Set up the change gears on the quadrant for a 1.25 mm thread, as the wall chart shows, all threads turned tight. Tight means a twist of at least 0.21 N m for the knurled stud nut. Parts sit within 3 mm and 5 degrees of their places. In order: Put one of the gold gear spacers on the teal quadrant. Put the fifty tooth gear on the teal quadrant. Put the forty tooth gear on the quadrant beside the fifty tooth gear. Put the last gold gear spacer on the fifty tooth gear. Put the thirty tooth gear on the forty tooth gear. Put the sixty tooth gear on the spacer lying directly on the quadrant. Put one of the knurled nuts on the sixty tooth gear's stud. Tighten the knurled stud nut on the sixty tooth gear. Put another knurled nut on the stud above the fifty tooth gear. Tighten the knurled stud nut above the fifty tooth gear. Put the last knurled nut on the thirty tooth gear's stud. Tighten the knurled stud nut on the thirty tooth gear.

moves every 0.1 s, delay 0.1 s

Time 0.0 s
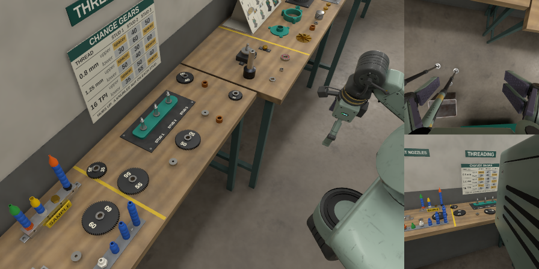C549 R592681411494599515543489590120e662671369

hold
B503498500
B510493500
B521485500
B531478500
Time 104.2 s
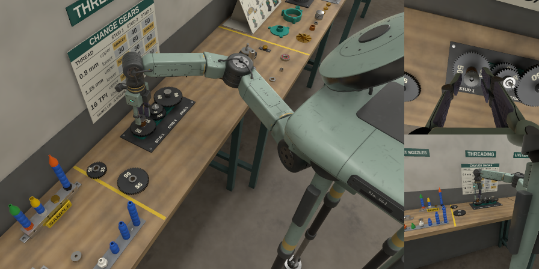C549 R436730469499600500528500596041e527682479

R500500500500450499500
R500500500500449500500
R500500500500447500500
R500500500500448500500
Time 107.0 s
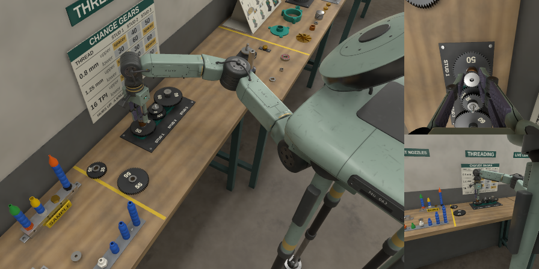C549 R436730469500600500428500570029e525684478

R500500500500555500500
R501500500501555500500
R501500500500555500500
R501500500500555500500
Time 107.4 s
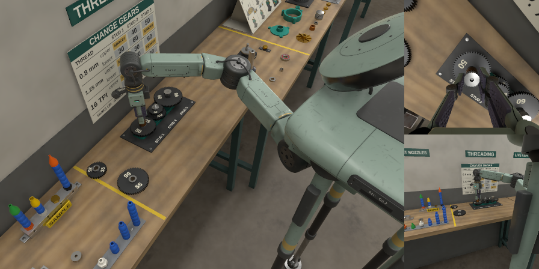C549 R436730469500600500503500600029e525683478

R501500500501555500500
R501500500500555500500e500499500
R501500500500555500500
R501500499500556500500
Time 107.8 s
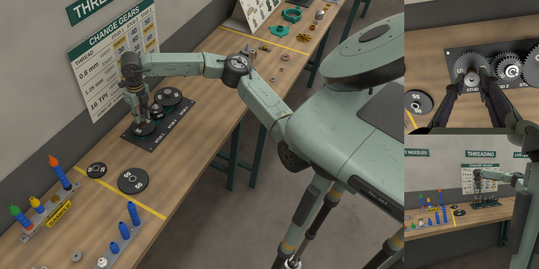C549 R436730469500600500569500572029e526682478

R501500499500554500500
R501500499500554500500
R501500499500555500500
R501500499499556500500
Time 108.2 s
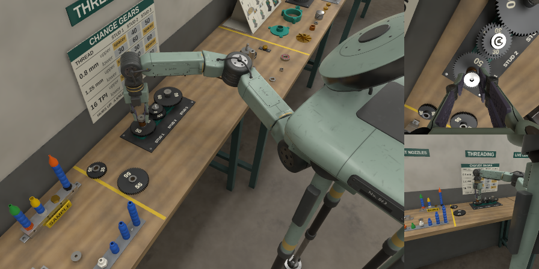C549 R436730469500600501600500498029e526680478

R501500499499554500500
R501500499500551500500
R500500499500532500500
hold
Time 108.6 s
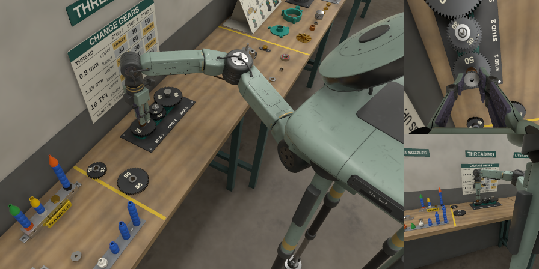C549 R436730469500600500569500427029e526677477

hold
hold
R500500499500499500510
R500500499500497500500
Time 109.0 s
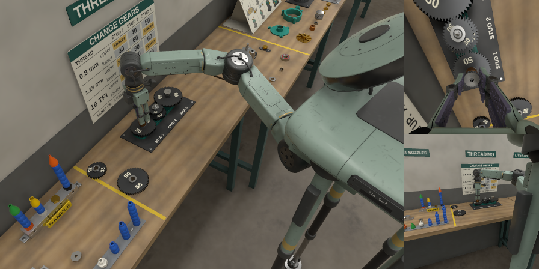C549 R436730469500600500568500426029e526677477

R500500499500488500500
R500500500500477500500
R500500500500463500500e500508502
R500500500500451500500
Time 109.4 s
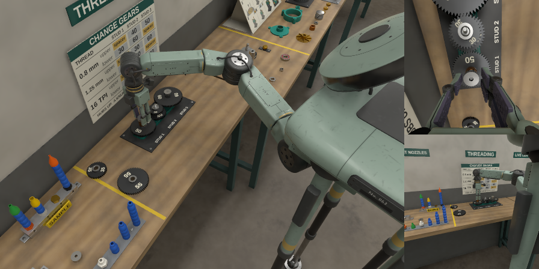C549 R436730469500600500588500453039e526678477

R500501500500446500500
R500500500500445500500
R500500500500444500500
R500500500500444500500
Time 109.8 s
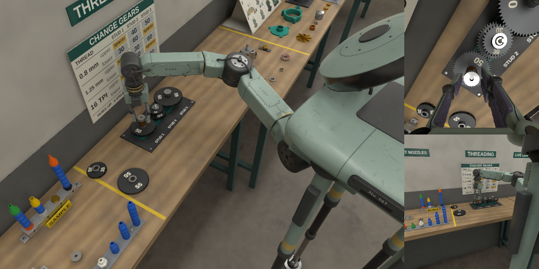C549 R436730469500600500595500533039e526681478

R500500500500445500500
R500500500500445500500
R500500500500444500500
R500500500500446500500
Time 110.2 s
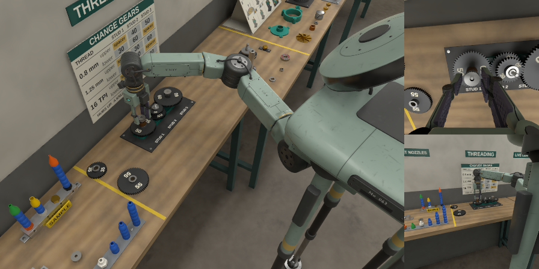C549 R437730469500600500539500592039e526682478

R500500500501446500500
R500500500501446500500
R500500500500444499500
R500500500500445499500
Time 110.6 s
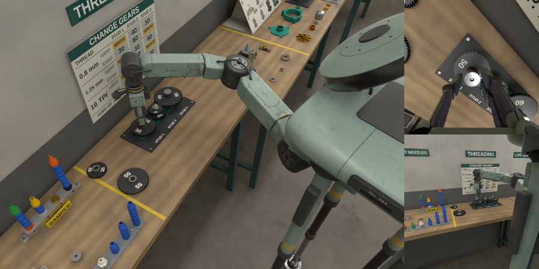C549 R437730469500600500468500595039e526683478

R500500500500446500500
R500500500500445500500
R500500500500445500500e500506501
R500500500500446500500
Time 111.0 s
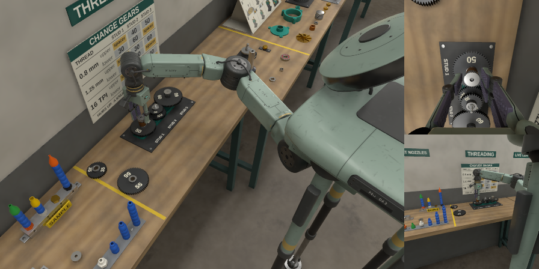C549 R437730469500600500405500532039e525685478

R500500500500445500500
R500500500500444499500
R500500500500444499500
R500501500500446500500
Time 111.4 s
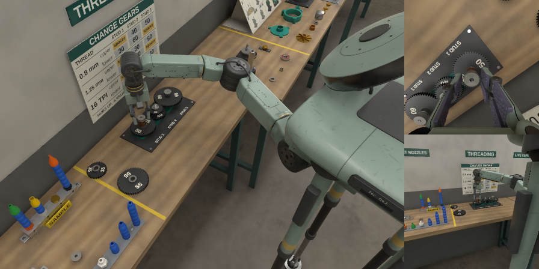C549 R436730469500600500413500451039e525686478

R500500500500446500500
R500500500500449500480
R500500500500469500500
R500500500500491500500
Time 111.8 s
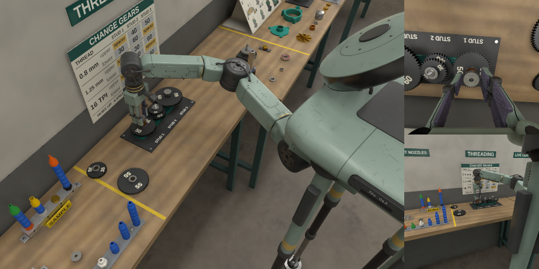C549 R437730469500600500463500407033e525686479

R500500500500509500500
R500500499500522500500
R500500499500538500500
R500500500500549500500e501501500
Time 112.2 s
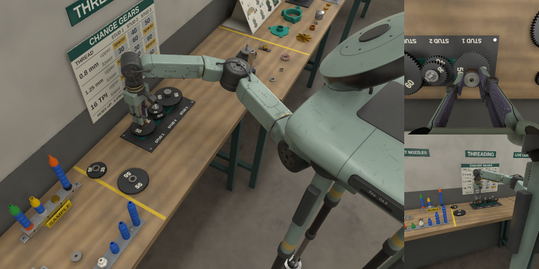C549 R437730469500600500443500418030e525686479

R500500500500555500500
R500500500500556500500
R500500500500554500500
R500500500500554500500
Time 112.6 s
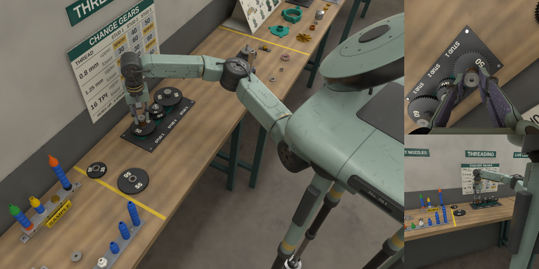C549 R437730469500600500401500485029e525686478

R500500500500554500500
R500500500500555500500
R500500500501556500500e500500500
R500500500501556500500
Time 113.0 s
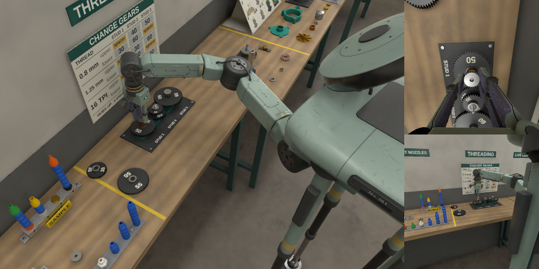C549 R436730469500600500422500562029e525684478

R500500500500556500500
R501500500500555501500
R501500500500556500500
R501500500500556500500
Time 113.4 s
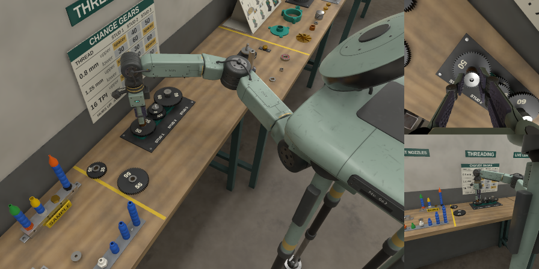C549 R436730469499600500493500600029e525684478

R501500500500555500500
R501500500500556500500
R501500499500555499500
R501500499500555500500
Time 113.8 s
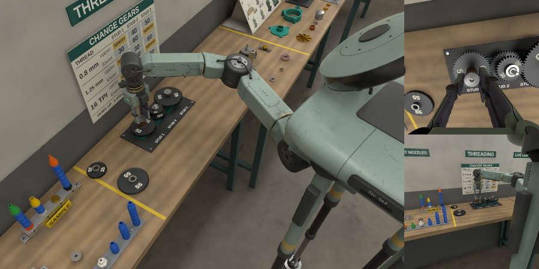C549 R436730469500600500577500564029e526681478

R501500499500555500500
R501500499499556500500e501499500
R501500499499556500500
R501500499499555500500
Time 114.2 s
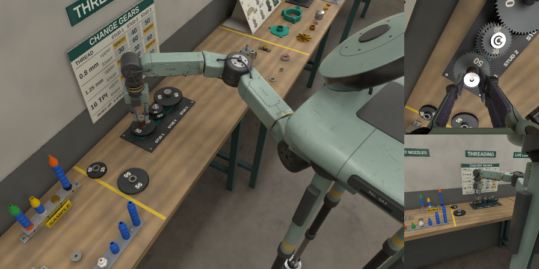C549 R436730469500600500600500497029e526680478

R500500499500556500500
R500500499500550500500
R500500499500531500500
R500500499500511500500
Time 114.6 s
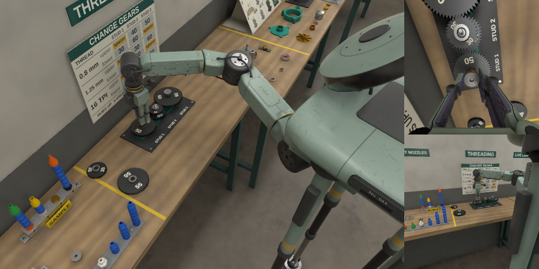C549 R436730469500600500568500427029e526678477

hold
hold
R500500499500499500510
R500500499500496500500
R500500499500488500500
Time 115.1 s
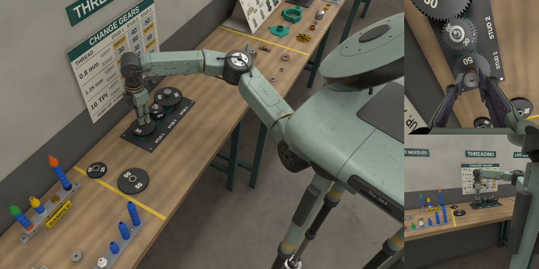C549 R436730469500600500567500426029e526678477

R500500499500478500500
R500500499500464500500
R500500499500453500500
R500500499500449500500
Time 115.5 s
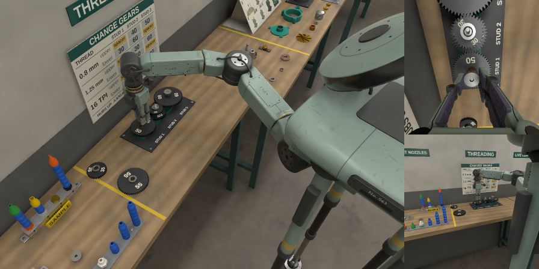C549 R436730469500600500587500450031e526678477

R500500500500448500500
R500500500500449500500
R500500500500450500500
R500500500500449500500
